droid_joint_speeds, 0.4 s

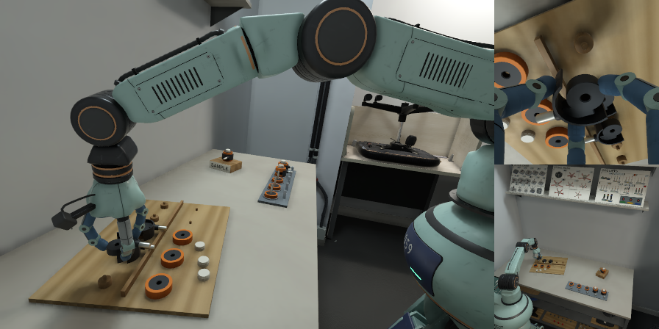R joints -19 68 45 -11 60 59, 660 192 87, 8 -12 -99, 81 -57 13, 44, tips 0 -29 146, 26 15 146, -27 15 146. Torso joints 307. Base. Camera 341 527 391, 23 -93 -29, -96 -26 9

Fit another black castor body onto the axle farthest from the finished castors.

[0.29, -0.50, 1.01, -0.04, -0.54, -0.07, 0.79, 0.000, 0.000, 0.000, 0.000, 0.000, 0.000, 0.000, 0.000, 0.000, 0.000, 0.000, 0.000, 0.000]
